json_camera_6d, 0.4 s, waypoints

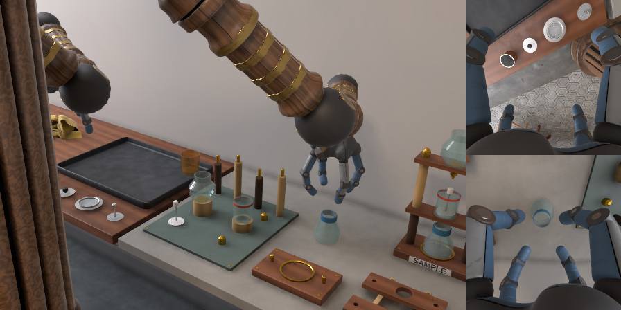R 271 92 1447, -3 91 41, -21 -40 89, 86, tips 0 -55 179, 50 0 179, 0 50 179, -50 0 179. L -524 -96 1558, -2 91 41, 94 16 -31, 195, tips 0 110 179, 110 0 179, 0 -110 179, -110 0 179. Base. Camera 1592, 2 -91 -41
{"right": {"position": [0.271, 0.092, 1.447], "rotation": [-0.978, 0.061, -0.198, -0.206, -0.404, 0.892], "gripper": 0.086, "thumb": [0.000, -0.055, 0.179], "index": [0.050, 0.000, 0.179], "middle": [0.000, 0.050, 0.179], "ring": [-0.050, 0.000, 0.179]}, "left": {"position": [-0.524, -0.096, 1.558], "rotation": [0.348, -0.378, 0.858, 0.937, 0.159, -0.310], "gripper": 0.195, "thumb": [0.000, 0.110, 0.179], "index": [0.110, 0.000, 0.179], "middle": [0.000, -0.110, 0.179], "ring": [-0.110, 0.000, 0.179]}, "base": [0.000, 0.000, 0.000]}

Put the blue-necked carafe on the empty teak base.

{"right": {"position": [0.275, 0.104, 1.450], "rotation": [-0.988, 0.041, -0.150, -0.154, -0.408, 0.900], "gripper": 0.079, "thumb": [0.000, -0.051, 0.179], "index": [0.045, 0.000, 0.178], "middle": [0.000, 0.045, 0.178], "ring": [-0.045, 0.000, 0.178]}, "left": {"position": [-0.530, -0.095, 1.556], "rotation": [0.348, -0.376, 0.859, 0.937, 0.161, -0.309], "gripper": 0.195, "thumb": [0.000, 0.110, 0.179], "index": [0.110, 0.000, 0.179], "middle": [0.000, -0.110, 0.179], "ring": [-0.110, 0.000, 0.179]}, "base": [0.000, 0.000, 0.000]}
